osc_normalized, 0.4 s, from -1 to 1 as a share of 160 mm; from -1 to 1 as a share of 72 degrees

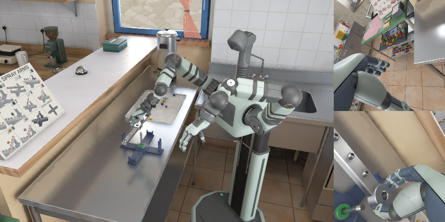R 548 -246 163, 0 0 -100, 76 -65 0, 34, tips 12 15 105, 20 62 105, 5 62 105, -9 36 47. L 494 268 354, 0 0 -100, -100 0 0, 81, tips 13 10 103, 18 -89 104, 3 -89 105, -11 -90 102. Base. Camera 975 1039 1005, -38 -79 -49, -90 43 0

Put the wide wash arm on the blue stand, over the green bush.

[-0.069, 0.099, -0.046, 0.004, -0.008, 0.028, 0.52, 0.000, 0.000, 0.000, 0.000, 0.000, 0.000, 0.000, 0.000, 0.000, 0.000, 0.000, 0.000, 0.000, 0.000, 0.000, 0.000, 0.000, 0.000, -1.00, 0.000, 0.000, 0.000, 0.000, 0.000, 0.000, 0.000, 0.000, 0.000, 0.000, 0.000, 0.000, 0.000, 0.000, 0.000]
